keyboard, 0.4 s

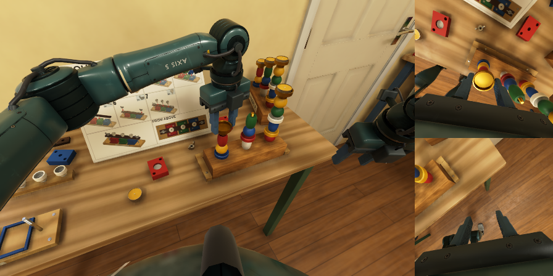R 343 361 296, 2 97 25, 100 -1 -5, 53. L 42 331 387, 1 100 0, 83 -1 56, 45. Base. Camera 503, 0 70 72, 100 0 0

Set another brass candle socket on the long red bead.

L> f3 e30 x5
